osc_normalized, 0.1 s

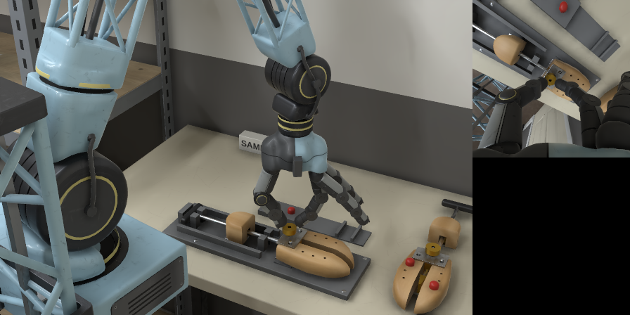R 458 -108 95, -1 0 -100, 65 -76 -1, 12, tips 0 -19 176, 30 125 157, 0 17 178, -30 124 157. Camera -390 -672 795, 67 55 -49, 63 -78 -1

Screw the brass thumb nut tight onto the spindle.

[0.002, 0.001, -0.001, -0.001, 0.008, 0.293, 0.84, 0.000, 0.000, 0.000, 0.000, 0.000, 0.000, 0.000, 0.000, 0.000, 0.000, 0.000, 0.000]
